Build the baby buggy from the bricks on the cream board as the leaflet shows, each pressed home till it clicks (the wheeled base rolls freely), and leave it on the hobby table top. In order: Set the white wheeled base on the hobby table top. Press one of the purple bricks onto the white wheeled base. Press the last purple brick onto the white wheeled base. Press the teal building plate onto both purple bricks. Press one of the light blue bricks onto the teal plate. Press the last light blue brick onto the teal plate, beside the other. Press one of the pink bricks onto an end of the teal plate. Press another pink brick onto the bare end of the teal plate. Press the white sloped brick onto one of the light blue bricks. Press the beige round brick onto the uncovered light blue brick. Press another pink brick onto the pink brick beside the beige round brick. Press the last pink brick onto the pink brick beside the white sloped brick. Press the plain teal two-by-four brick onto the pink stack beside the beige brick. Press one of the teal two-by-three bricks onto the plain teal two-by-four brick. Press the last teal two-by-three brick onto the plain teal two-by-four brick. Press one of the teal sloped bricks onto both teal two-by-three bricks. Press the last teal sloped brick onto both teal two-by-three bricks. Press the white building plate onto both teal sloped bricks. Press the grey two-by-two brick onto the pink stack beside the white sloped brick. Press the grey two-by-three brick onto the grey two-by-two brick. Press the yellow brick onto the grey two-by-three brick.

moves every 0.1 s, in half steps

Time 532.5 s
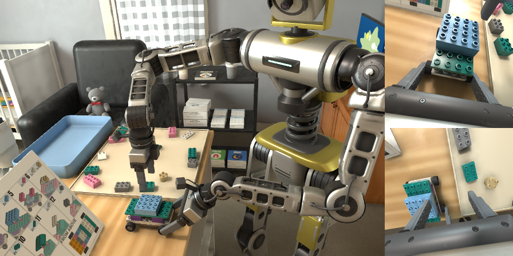C528 R457647446500600500515501599077e459576513 L471667421425564513518500598089e581630392

R512510613502494499500
R512512613502492499500
R511514611500492500500
R511514611500494500500
R511512611501494497500
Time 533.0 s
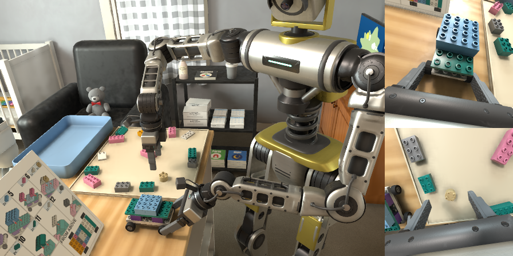C528 R460650476500600499509501600077e467572541 L471667421425564513518500598089e581630392

R511512611502494499500
R511512611500494500500
R513514610500494500500
R510512609500494500500
R511512611502494499500
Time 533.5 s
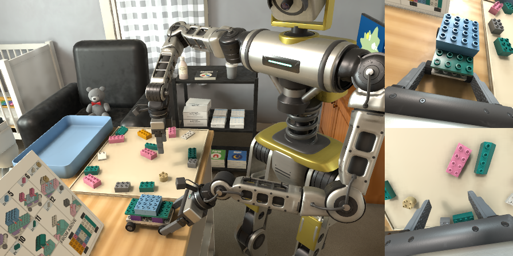C528 R463653505500600500503500600077e485563562 L471667421425564513518500598089e581630392

R511512611502494499500e572466550
R511512611500492500500
R511512611500492500500
R512514613502494499500
R510512609500494500500
